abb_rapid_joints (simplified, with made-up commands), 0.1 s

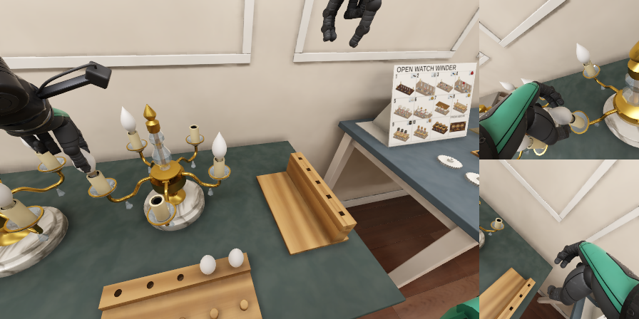R joints 137 62 -92 85 97 -87 13, 537 -330 464, 1 1 -100, 98 20 1, 44, tips 15 17 124, 24 76 125, 6 76 125, -10 40 66, -21 39 60. L joints 102 57 -80 119 60 -95 84, 517 204 255, 3 -3 -100, -90 -43 -1, 40, tips 15 -19 124, 24 -75 125, 6 -74 125, -10 -40 66, -22 -40 59. Torso joints 218. Base. Head -14 32. Camera 156 -23 517, 73 -21 -65, -24 -97 4
T_ROB_R: MoveAbsJ [137.0,62.3,-91.7,85.2,97.2,-86.6,13.4], v10, fine, tool0;
T_ROB_R: g_MoveTo 43.7;
T_ROB_R: Set_thumb [14.6,17.5,124.1];
T_ROB_R: Set_index [23.7,76.1,125.3];
T_ROB_R: Set_middle [5.9,76.2,125.0];
T_ROB_R: Set_ring [-9.9,40.0,66.0];
T_ROB_R: Set_little [-21.4,38.7,59.7];
T_ROB_L: MoveAbsJ [101.6,57.4,-80.0,119.3,59.6,-95.0,83.8], v10, fine, tool0;
T_ROB_L: g_MoveTo 40.1;
T_ROB_L: Set_thumb [15.3,-19.4,124.1];
T_ROB_L: Set_index [24.0,-74.5,125.2];
T_ROB_L: Set_middle [6.3,-74.5,125.4];
T_ROB_L: Set_ring [-9.5,-40.1,65.6];
T_ROB_L: Set_little [-21.7,-39.6,58.8];
Set_torso [218.3];
Set_base [0.0,0.0,0.0];
Set_head [-14.3,31.9];

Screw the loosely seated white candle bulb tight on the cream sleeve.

T_ROB_R: MoveAbsJ [136.9,62.4,-91.7,85.1,97.3,-86.5,13.4], v10, fine, tool0;
T_ROB_R: g_MoveTo 44.3;
T_ROB_R: Set_thumb [14.7,17.3,124.1];
T_ROB_R: Set_index [23.3,76.9,125.2];
T_ROB_R: Set_little [-21.2,38.7,59.8];
T_ROB_L: MoveAbsJ [101.7,56.8,-80.1,118.9,59.8,-95.7,83.8], v30, fine, tool0;
T_ROB_L: g_MoveTo 40.3;
T_ROB_L: Set_thumb [15.4,-19.2,124.1];
T_ROB_L: Set_index [24.0,-74.7,125.2];
T_ROB_L: Set_middle [6.3,-73.7,125.4];
T_ROB_L: Set_ring [-9.5,-40.2,66.0];
T_ROB_L: Set_little [-21.4,-39.6,58.2];
Set_base [-0.1,-0.1,0.0];
